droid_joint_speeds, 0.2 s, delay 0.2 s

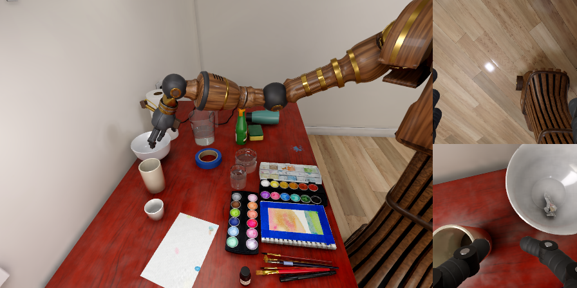R joints 39 46 63 -155 83 -59, 633 -705 906, 33 -33 -89, -78 -62 -7, 30, tips 0 -25 145, 23 100 131, 0 23 146, -23 100 131. L joints -10 141 121 -47 57 -68, 435 369 1070, 0 0 -100, 0 -100 0, 126, tips 0 76 145, 23 -74 147, 0 -74 147, -23 -74 147. Torso joints 689. Camera 806 -41 1338, -45 -68 -58, -81 58 -6

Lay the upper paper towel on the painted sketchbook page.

[0.04, -0.34, 0.18, 0.00, 0.39, 0.34, 0.76, 0.000, 0.000, 0.000, 0.000, 0.000, 0.000, 0.000, 0.000, 0.000, 0.000, 0.000, 0.000, 0.00, 0.00, 0.00, 0.00, 0.00, 0.00, 0.00, 0.000, 0.000, 0.000, 0.000, 0.000, 0.000, 0.000, 0.000, 0.000, 0.000, 0.000, 0.000, 0.000]
